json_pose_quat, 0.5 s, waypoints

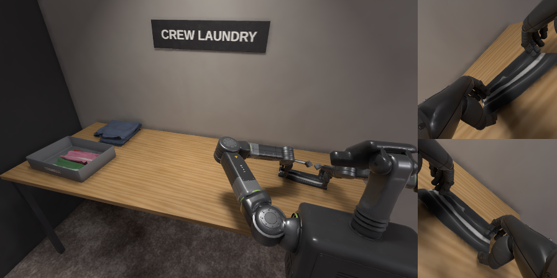R 576 -65 43, 10 0 -99, 99 3 10, 42, tips 15 19 124, 21 75 125, 4 75 125, -13 76 122, -28 78 110. L 595 115 43, 10 -2 -99, -97 23 -10, 41, tips 15 -18 124, 21 -75 125, 4 -75 125, -12 -76 121, -28 -83 110. Base. Camera -339 292 733, 83 25 -50, 30 -95 2
{"right": {"position": [0.576, -0.065, 0.043], "rotation": [0.036, 0.694, 0.718, 0.036], "gripper": 0.042, "thumb": [0.015, 0.019, 0.124], "index": [0.021, 0.075, 0.125], "middle": [0.004, 0.075, 0.125], "ring": [-0.013, 0.076, 0.122], "little": [-0.028, 0.078, 0.110]}, "left": {"position": [0.595, 0.115, 0.043], "rotation": [0.031, -0.620, 0.783, -0.040], "gripper": 0.041, "thumb": [0.015, -0.018, 0.124], "index": [0.021, -0.075, 0.125], "middle": [0.004, -0.075, 0.125], "ring": [-0.012, -0.076, 0.121], "little": [-0.028, -0.083, 0.110]}, "base": [0.000, 0.000, 0.000]}

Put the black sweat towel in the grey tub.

{"right": {"position": [0.576, -0.066, 0.040], "thumb": [0.015, 0.018, 0.124], "ring": [-0.013, 0.075, 0.122], "little": [-0.027, 0.077, 0.110]}, "left": {"position": [0.595, 0.115, 0.040], "rotation": [0.031, -0.621, 0.782, -0.041], "gripper": 0.042, "middle": [0.004, -0.074, 0.125], "little": [-0.027, -0.078, 0.110]}}
